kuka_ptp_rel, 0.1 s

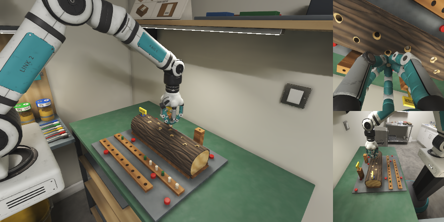R joints 3 32 92 0 56 -63, 642 -27 164, 1 0 -100, 50 87 0, 7, tips 0 -11 145, 11 -3 145, 7 9 146, -7 9 145, -11 -4 145. Torso joints 720. Base. Camera 132 -538 561, 62 66 -43, 74 -67 4

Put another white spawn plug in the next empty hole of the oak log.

PTP_REL {A1 0.02, A2 0.10, A3 -0.14, A4 0.00, A5 0.05, A6 -0.02}
GRIP(0.0)
